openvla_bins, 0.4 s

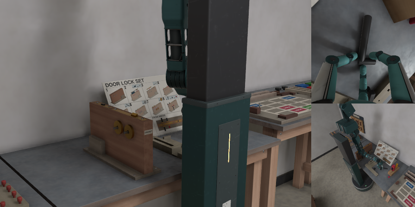R 202 146 1857, 30 87 38, 80 -1 -60, 35, tips 0 -26 152, 23 13 152, -22 13 152. Base. Camera 592, 0 -97 -23

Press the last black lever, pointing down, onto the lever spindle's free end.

128 129 128 128 128 128 43 128 132 128 125 126 128 131 126 128 128 128 128
